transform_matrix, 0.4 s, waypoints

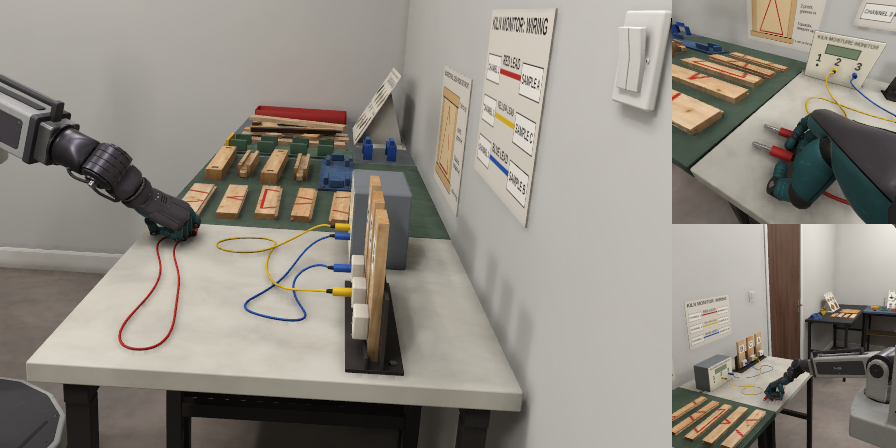R 592 48 -3, -12 47 -87, 97 26 1, 7, tips 18 29 104, 18 66 105, 6 36 86, -8 32 78, -18 32 70. Base. Camera 1142 -1339 467, -14 95 -28, 98 17 6
matrix: -0.230 0.966 -0.119 0.592 0.844 0.259 0.470 0.048 0.485 0.007 -0.875 -0.003; gripper: 0.007; thumb: 0.018 0.029 0.104; index: 0.018 0.066 0.105; middle: 0.006 0.036 0.086; ring: -0.008 0.032 0.078; little: -0.018 0.032 0.070
base: 0.000 0.000 0.000

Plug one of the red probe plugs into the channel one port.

matrix: -0.230 0.966 -0.122 0.591 0.844 0.260 0.468 0.048 0.484 0.005 -0.875 -0.006; gripper: 0.000; thumb: 0.018 0.034 0.104; index: 0.019 0.062 0.105; middle: 0.006 0.036 0.087; little: -0.018 0.033 0.071
